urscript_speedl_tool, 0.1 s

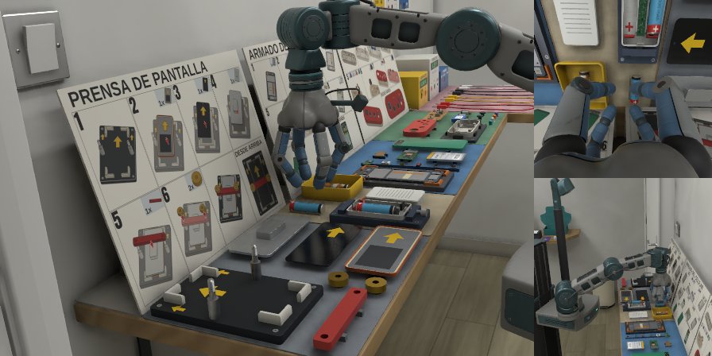R 56 317 1018, 0 100 0, -95 0 -31, 40, tips 0 -30 157, 30 0 157, 0 29 157, -29 0 157. Camera 379, -2 30 96, 100 8 0

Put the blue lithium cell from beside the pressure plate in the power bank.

speedl(in_tool([0.031, 0.045, 0.031, 0.01, 0.00, -0.02]), a=5)
rq_move(192)
set_thumb([0.000, 0.000, 0.000])
set_index([0.000, 0.000, 0.000])
set_middle([0.000, 0.000, 0.000])
set_ring([0.000, 0.000, 0.000])
